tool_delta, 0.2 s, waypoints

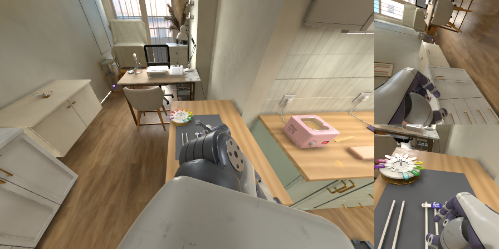R 85 558 503, -39 91 14, 33 0 94, 12, tips 15 28 125, 15 67 125, 6 44 74, -10 40 66, -21 39 59. L -511 316 -281, -57 82 2, 6 7 -100, 12, tips 15 -28 125, 16 -66 126, 7 -43 74, -10 -40 66, -22 -39 59. Base. Head -73 42. Camera 640, 0 67 74, 100 0 0

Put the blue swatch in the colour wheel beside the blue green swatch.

R465468496511503479499t500500500i500499501m500500500r500500500l500500500 L500499500499500500501t500501500i500499500m500500500r500500499l500500500 B501500500 E501500
